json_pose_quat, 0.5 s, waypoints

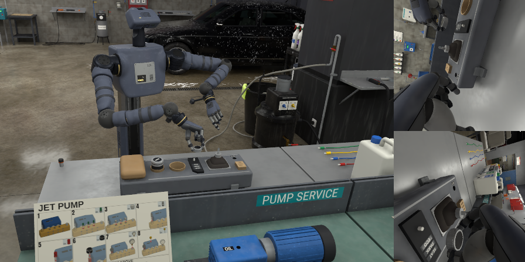R 635 11 199, 55 -10 -83, 17 98 -1, 20, tips 16 22 124, 16 69 125, 7 45 63, -10 42 56, -22 41 51. L 455 279 195, 36 40 -84, -75 67 0, 44, tips 15 -6 124, 15 -87 126, 6 -44 74, -10 -40 66, -22 -39 59. Base. Camera 1794 -837 914, -74 54 -40, 57 82 4
{"right": {"position": [0.635, 0.011, 0.199], "rotation": [0.293, 0.082, 0.952, -0.029], "gripper": 0.020, "thumb": [0.016, 0.022, 0.124], "index": [0.016, 0.069, 0.125], "middle": [0.007, 0.045, 0.063], "ring": [-0.010, 0.042, 0.056], "little": [-0.022, 0.041, 0.051]}, "left": {"position": [0.455, 0.279, 0.195], "rotation": [0.255, -0.392, 0.876, 0.115], "gripper": 0.044, "thumb": [0.015, -0.006, 0.124], "index": [0.015, -0.087, 0.126], "middle": [0.006, -0.044, 0.074], "ring": [-0.010, -0.040, 0.066], "little": [-0.022, -0.039, 0.059]}, "base": [0.000, 0.000, 0.000]}

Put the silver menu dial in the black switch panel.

{"right": {"position": [0.606, 0.015, 0.153], "rotation": [0.295, 0.055, 0.954, -0.020], "gripper": 0.005, "thumb": [0.017, 0.047, 0.116], "index": [0.019, 0.044, 0.117], "ring": [-0.010, 0.043, 0.056], "little": [-0.021, 0.041, 0.051]}, "left": {"position": [0.454, 0.280, 0.195], "rotation": [0.256, -0.388, 0.878, 0.113], "little": [-0.021, -0.039, 0.059]}}
